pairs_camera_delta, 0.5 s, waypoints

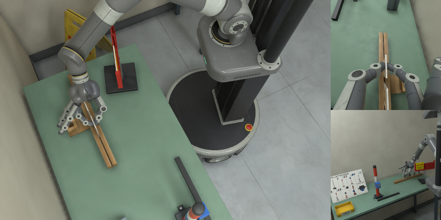R -284 43 1289, 14 87 48, -92 30 -26, 0, tips 0 -12 176, 30 123 158, 0 9 178, -30 123 158. Base. Camera 1310, 2 -40 -92

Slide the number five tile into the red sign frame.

position x=+3 y=-31 z=-67 rotation rx=+0.0 ry=+0.2 rz=+0.5 thumb thumb_x=+0 thumb_y=+30 thumb_z=-19 index index_x=+0 index_y=-15 index_z=+12 middle middle_x=+0 middle_y=-45 middle_z=-32 ring ring_x=+0 ring_y=-16 ring_z=+11 | base forward=+0 left=+0 turn_left=+0.0
